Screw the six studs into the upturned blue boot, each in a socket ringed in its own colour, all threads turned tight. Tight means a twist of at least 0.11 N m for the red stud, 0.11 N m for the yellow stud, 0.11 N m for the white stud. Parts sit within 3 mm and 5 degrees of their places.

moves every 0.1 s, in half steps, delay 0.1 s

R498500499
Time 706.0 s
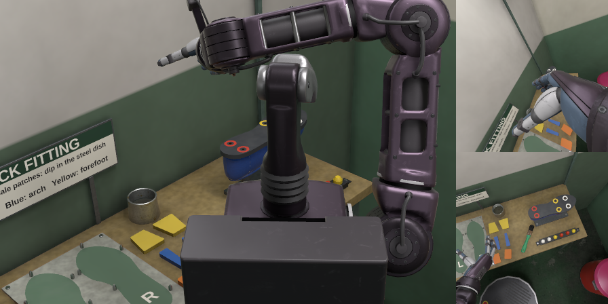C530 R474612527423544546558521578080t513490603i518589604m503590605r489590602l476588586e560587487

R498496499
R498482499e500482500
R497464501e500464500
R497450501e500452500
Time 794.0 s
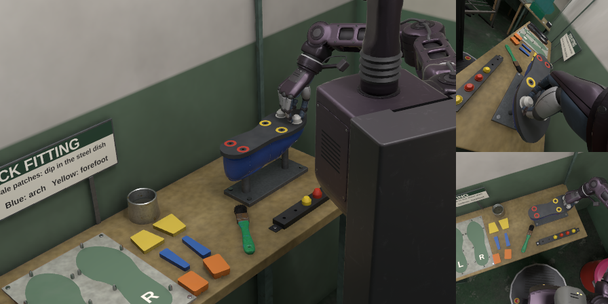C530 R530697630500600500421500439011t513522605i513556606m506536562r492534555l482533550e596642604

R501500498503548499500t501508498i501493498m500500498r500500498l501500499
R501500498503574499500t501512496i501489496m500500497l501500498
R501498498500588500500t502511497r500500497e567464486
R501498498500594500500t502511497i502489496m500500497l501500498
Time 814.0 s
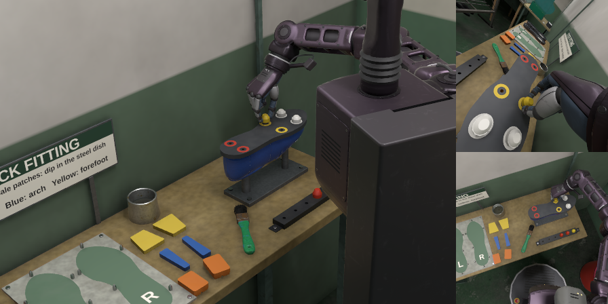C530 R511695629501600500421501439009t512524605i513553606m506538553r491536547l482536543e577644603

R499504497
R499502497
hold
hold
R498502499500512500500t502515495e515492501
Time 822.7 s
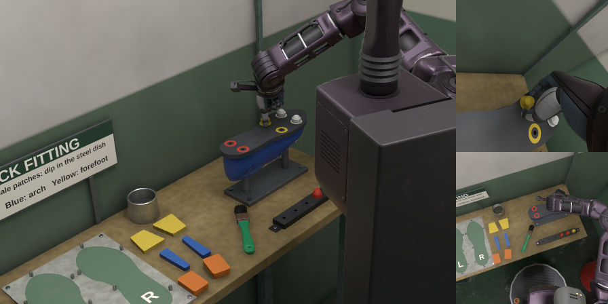C530 R511697629501600500495500600018t513518604i513561605m505536562r492534555l482533550e572620600

R497500496498390499500
R499500497497396501500
R500498500499408502500e540512504
R497496501501420503500e535530506
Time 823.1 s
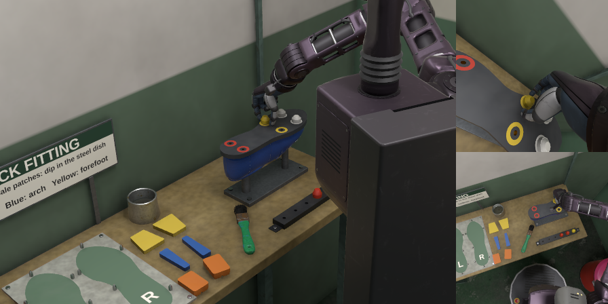C530 R512697629501600500423501563018t513518604i513561605m505536562r492534555l482533550e589623603

R497498501500424500500e533562510
R498500499500424500500
R501500498500418500500
R499500497500414500500
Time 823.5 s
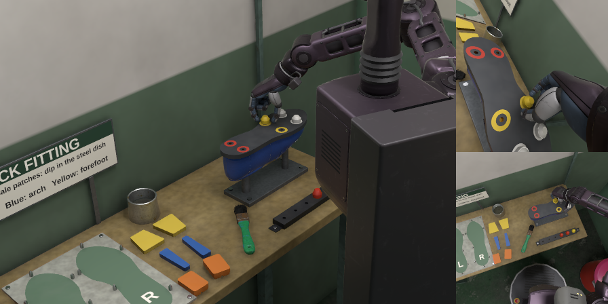C530 R511697629501600500401501517018t513518604i513561605m505536562r492534555l482533550e593636604

R498500495500410500500
R497500496500408500500e437538496
R497498496502418501500t500509500i500495500
R497498496502440501500
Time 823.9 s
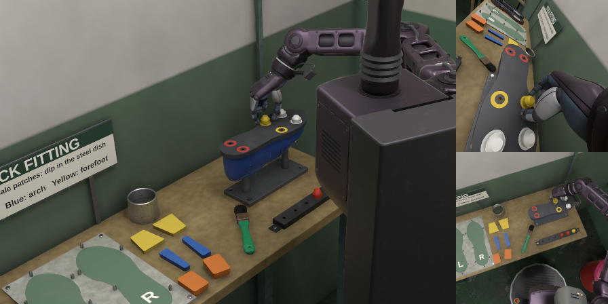C530 R511697629501600500407501464018t513518604i513561605m505536562r492534555l482533550e586644604

Rt500504500i500495500
R500500496500504500500t500498500i500495500e501492503
R499500497500538500500t500501500i500498500
R501500498501566498500t501507499i501495499m500500499r500500499l500500499
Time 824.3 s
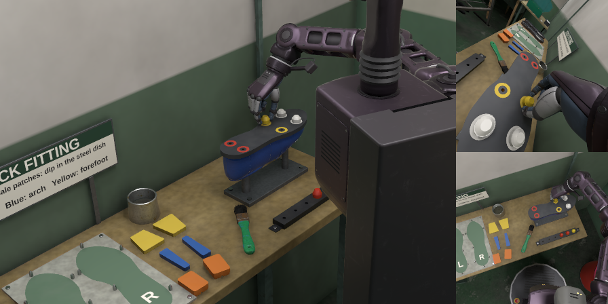C530 R511697629500600500418500443011t513523604i513556606m505536562r492534555l482533550e580645604

R501498498501582498500t501511497i501491497m500500497r500500497l500500498
R501498498502590501500t501511497i501489496e555448501
R498498499502588501500t502511497i502487496m500500497l500500498
R499498497502580501500m500500497r500500498l500500498
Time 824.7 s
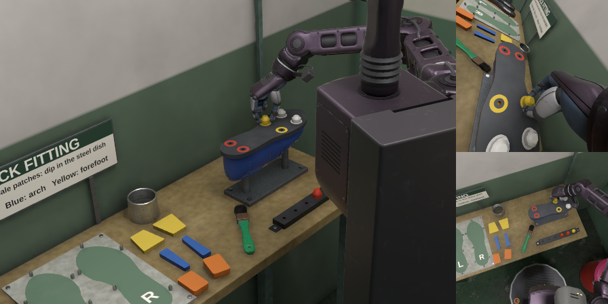C530 R511697629501600500400501498008t512525604i513555605m505537559r492534553l482533548e593635604

R499498497500574500500r500500498
R502498496499570502500m500500497r500500498l501500498e486448493
R500500496499572502500e492486498
R501498498500584500500m500500498r500500498l500501498
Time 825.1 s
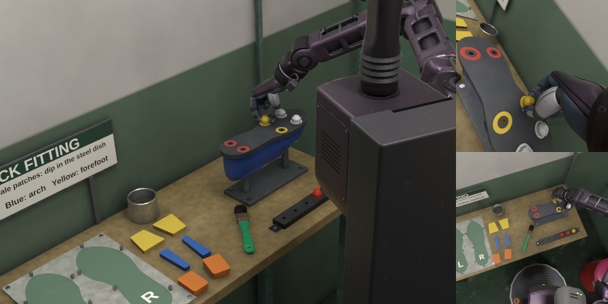C530 R511697629501600500411501547008t512525604i514555605m505537556r492534551l482533546e591624603

R499498497502596501500
R498498499502608501500i501488496m500501498r500500498l500500498
R498498499502612501500e425502494
R498498499500616500500e410496487
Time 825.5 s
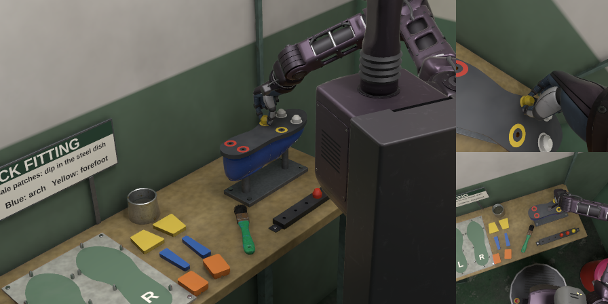C530 R511697629500600500450500587008t513525604i514555605m506537554r492534549l482534544e585626603

R499498497500614500500i501488497r500501499l500501499e398482476
R500498496500608500500e393470465
R499498497501596498500t501509498i501492498e398472458
R499498497503574499500t500503499i500497499l500499500
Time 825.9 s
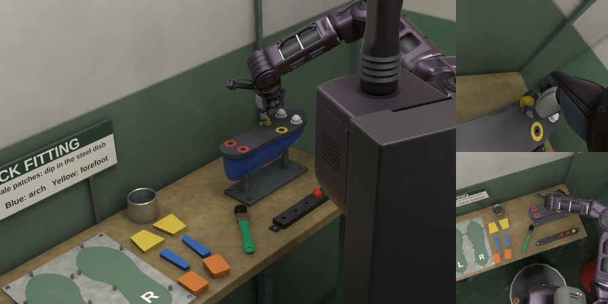C530 R511697629500600500533500594009t513524604i513554605m506538553r492535547l482535543e561621597

R499498497503546499500t500499500i500501500r500499501e456502481
R501498498500510500500t500497500i500503500
R501498498500480500500t501495500i501504500
R501500498500444500500
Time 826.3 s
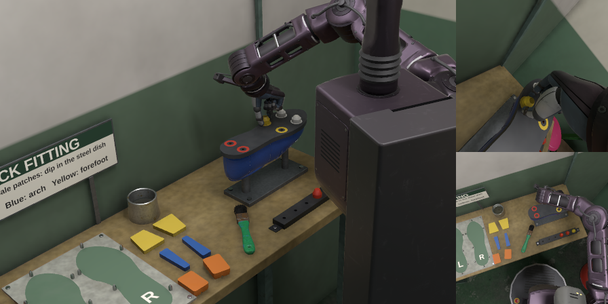C530 R511697629500600500557500582012t512522604i513556605m506538553r492534548l482534543e556621594

R501500498500418500500i500502500m500499503r500500502l500500501
R502500496498400499500i499502500m500500505r500500503l501499504e593504533
R502498496500392500500t500499500m500500505r500499503
R501498498499386502500m500500505r500500502
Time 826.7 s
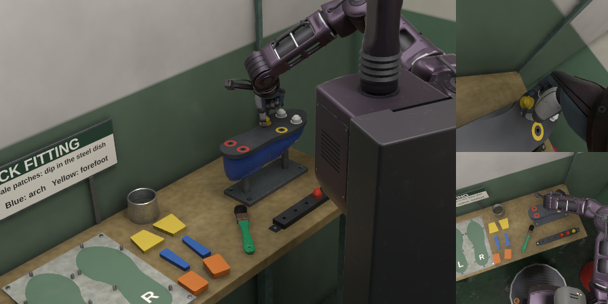C530 R511697629501600500501500600017t513519604i513560605m506537557r492534551l482533545e573620600

R499500497500386500500r500500502l500500501e593520519
R497500496500392500500m500500503l500500501
R499500497500400500500r500500502l500500501
R498500499499410502500l500500501e538512503
